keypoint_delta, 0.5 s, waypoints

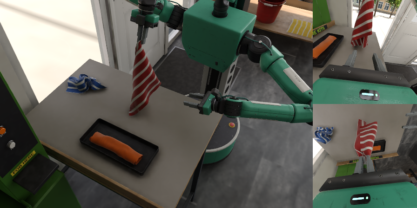R -65 712 1005, -17 94 -29, 86 0 -50, 10. L 154 950 875, -84 26 48, 50 0 87, 50. Base. Camera 1941, 0 75 66, 100 0 0

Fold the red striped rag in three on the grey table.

R500500500505500497496500502 L500500500 B500500500
